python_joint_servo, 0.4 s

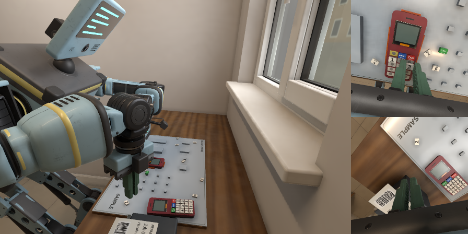R joints 134 59 -90 114 -82 96 -94, 477 -289 114, 0 0 -100, 52 86 0, 6. L joints 119 10 -84 103 86 -96 -88, 430 -26 50, -1 0 -100, -2 -100 0, 14. Torso joints 281. Base. Camera 613 -682 460, -8 94 -34, 99 10 4
right.servo_j([2.347, 1.031, -1.573, 1.986, -1.432, 1.668, -1.637])
right.gripper.move(0.006)
left.servo_j([2.085, 0.175, -1.469, 1.804, 1.506, -1.677, -1.541])
left.gripper.move(0.014)
torso.move(0.281)
base.move(0.000, 0.000, 0.000)

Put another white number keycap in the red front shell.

right.gripper.move(0.008)
left.servo_j([2.069, 0.175, -1.486, 1.808, 1.478, -1.664, -1.538])
left.gripper.move(0.029)
